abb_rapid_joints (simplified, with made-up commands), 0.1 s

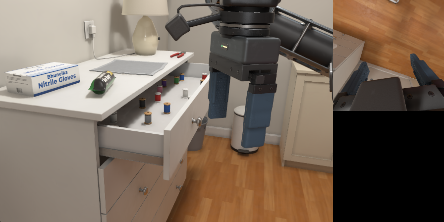R joints 17 109 -69 114 -65 100 69, 640 274 1069, 1 0 -100, -55 83 -1, 94. Torso joints 192. Camera 616 682 1227, 28 -90 -34, -95 -30 2
MoveAbsJ [16.8,108.6,-69.4,113.7,-65.1,100.4,68.8], v10, fine, tool0;
g_MoveTo 94.0;
Set_torso [192.5];

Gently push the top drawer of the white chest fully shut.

MoveAbsJ [16.8,108.6,-69.3,113.6,-65.0,100.4,68.8], v10, fine, tool0;
g_MoveTo 66.0;
